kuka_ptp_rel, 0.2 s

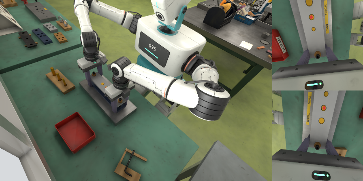R joints 113 37 -107 112 -74 81 -23, 405 -137 43, 0 0 -100, 100 8 0, 56. L joints 115 27 -107 111 -71 78 -7, 388 79 44, 0 0 -100, -100 -8 0, 56. Torso joints 222. Base. Camera 631 392 647, -48 -44 -76, -77 63 12

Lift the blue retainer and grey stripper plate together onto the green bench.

R: PTP_REL {A1 0.55, A2 0.10, A3 0.45, A4 0.06, A5 0.58, A6 0.58, A7 0.02}
R: GRIP(45.9)
L: PTP_REL {A1 0.79, A2 0.05, A3 0.12, A4 0.07, A5 0.72, A6 0.23, A7 -0.09}
L: GRIP(45.8)
